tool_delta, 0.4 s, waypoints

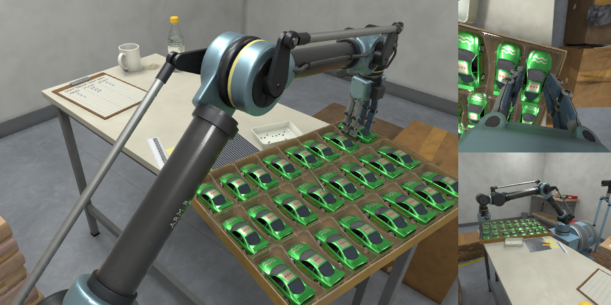R 388 587 979, 0 100 0, 84 0 55, 50. Camera 643, 1 58 82, 100 -1 0

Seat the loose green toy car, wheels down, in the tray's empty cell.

R500500510501500500491
